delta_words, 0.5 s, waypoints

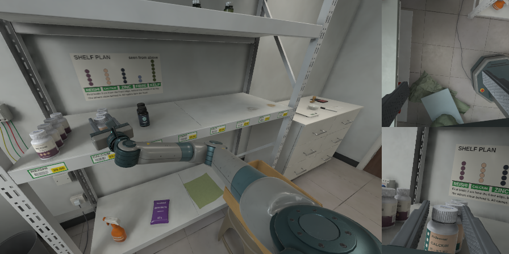R -381 247 537, -70 -14 70, 71 0 71, 55. L -710 3 -103, 0 100 0, 76 0 64, 128. Base. Head -40 28. Camera 1108, 0 46 89, 100 0 0

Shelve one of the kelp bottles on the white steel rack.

R right 81 up 18 near 11 tipnear 7 tipright 2 L right 0 tipaway 0 B500500500
